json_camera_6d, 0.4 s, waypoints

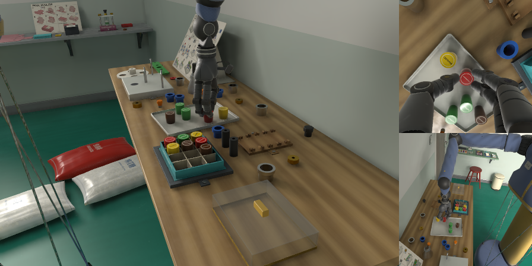R 30 -82 1071, 4 89 45, -39 43 -81, 24, tips 0 -24 177, 15 22 179, -15 23 179. Camera 460, -4 -89 -45
{"arm": {"position": [0.030, -0.082, 1.071], "rotation": [0.919, 0.142, -0.368, -0.392, 0.433, -0.812], "gripper": 0.024, "thumb": [0.000, -0.024, 0.177], "index": [0.015, 0.022, 0.179], "middle": [-0.015, 0.023, 0.179]}}

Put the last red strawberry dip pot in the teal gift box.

{"arm": {"position": [0.030, -0.106, 1.059], "rotation": [0.919, 0.142, -0.368, -0.392, 0.433, -0.812], "gripper": 0.010, "thumb": [0.000, -0.018, 0.175], "index": [0.015, 0.018, 0.177], "middle": [-0.015, 0.019, 0.178]}}
